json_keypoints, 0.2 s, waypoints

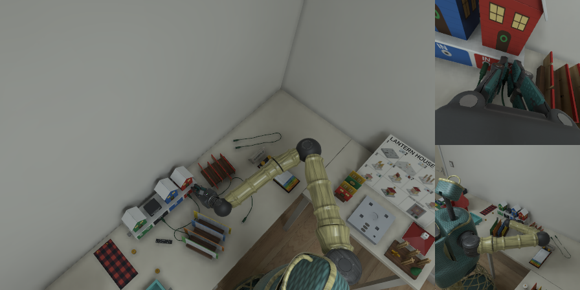R 734 27 55, 82 18 -55, 21 -98 0, 12. Camera 165 253 1568, 42 -27 -87, -53 -85 0
{"arm": {"points": [636.3, 5.6, 120.9, 731.1, 42.5, 55.2, 737.9, 11.2, 55.3]}}

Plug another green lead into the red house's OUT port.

{"arm": {"points": [636.3, 6.0, 120.0, 730.0, 49.7, 54.9, 739.8, 4.9, 55.1]}}
